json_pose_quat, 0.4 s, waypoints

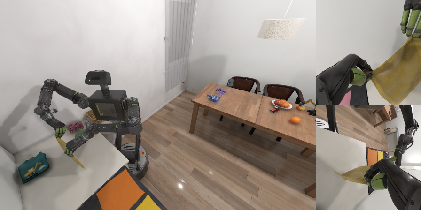R 329 -298 1081, 46 -8 -89, -11 98 -15, 0, tips 15 48 121, 22 56 125, 3 56 125, -13 51 121, -28 53 109. L 447 -118 1060, 25 -39 -89, -67 59 -45, 0, tips 16 -43 123, 22 -56 125, 4 -54 125, -13 -50 122, -27 -52 109. Base. Camera 860 539 1774, -81 -10 -58, -10 99 -4
{"right": {"position": [0.329, -0.298, 1.081], "rotation": [0.232, -0.074, 0.968, -0.061], "gripper": 0.000, "thumb": [0.015, 0.048, 0.121], "index": [0.022, 0.056, 0.125], "middle": [0.003, 0.056, 0.125], "ring": [-0.013, 0.051, 0.121], "little": [-0.028, 0.053, 0.109]}, "left": {"position": [0.447, -0.118, 1.060], "rotation": [0.039, -0.386, 0.891, -0.235], "gripper": 0.000, "thumb": [0.016, -0.043, 0.123], "index": [0.022, -0.056, 0.125], "middle": [0.004, -0.054, 0.125], "ring": [-0.013, -0.050, 0.122], "little": [-0.027, -0.052, 0.109]}, "base": [0.000, 0.000, 0.000]}

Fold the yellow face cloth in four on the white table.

{"right": {"position": [0.318, -0.311, 1.072], "rotation": [0.254, -0.094, 0.958, -0.094], "thumb": [0.018, 0.059, 0.116], "index": [0.020, 0.046, 0.121], "middle": [0.004, 0.051, 0.122], "little": [-0.027, 0.053, 0.109]}, "left": {"position": [0.439, -0.127, 1.070], "rotation": [0.072, -0.358, 0.909, -0.203], "thumb": [0.017, -0.058, 0.116], "index": [0.021, -0.043, 0.120], "middle": [0.004, -0.051, 0.123]}}
